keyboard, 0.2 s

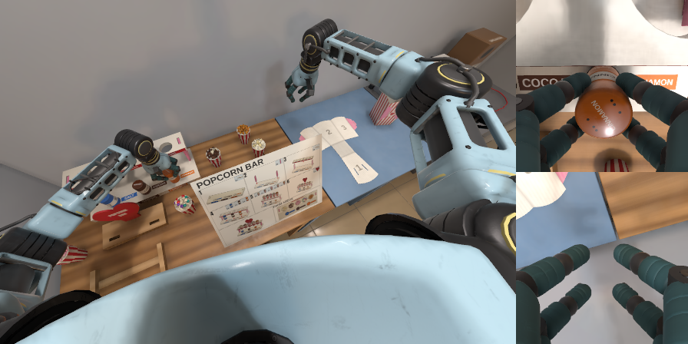R 151 446 578, -5 97 25, -99 -2 -11, 17, tips 19 -17 131, 19 17 131, -19 17 131, -19 -17 131. L -355 606 321, -5 99 11, 91 0 43, 18, tips 19 18 130, 19 -16 130, -19 -16 131, -19 18 130. Base. Head -13 62. Camera 685, 0 88 47, 100 0 0

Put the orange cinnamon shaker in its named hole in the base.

L> d1 f5 x15
